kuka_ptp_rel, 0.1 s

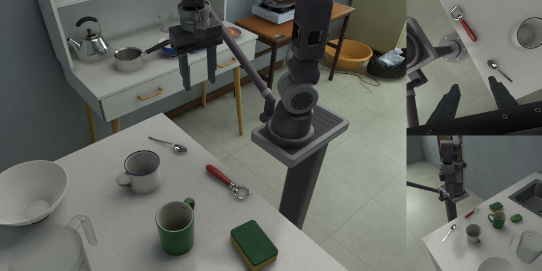R joints 35 -3 5 114 -2 72 -104, 289 -165 233, -6 -1 -100, 96 -27 -5, 56. Camera 722 407 669, -46 -60 -65, -78 62 -1

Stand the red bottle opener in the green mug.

PTP_REL {A1 -0.53, A2 1.92, A3 0.25, A4 2.60, A5 2.76, A6 -3.11, A7 -3.61}
